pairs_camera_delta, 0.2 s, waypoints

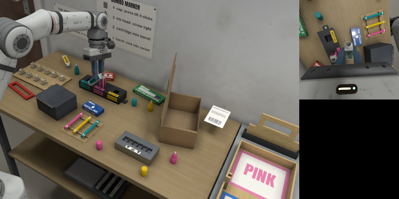R -214 -99 1188, -4 93 38, -63 27 -73, 21. Base. Camera 819, 9 -78 -63

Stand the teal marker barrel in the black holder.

position x=-21 y=-28 z=+21 rotation rx=-8.4 ry=+2.1 rz=-16.4 grip=-21 | base forward=+0 left=+0 turn_left=+0.0
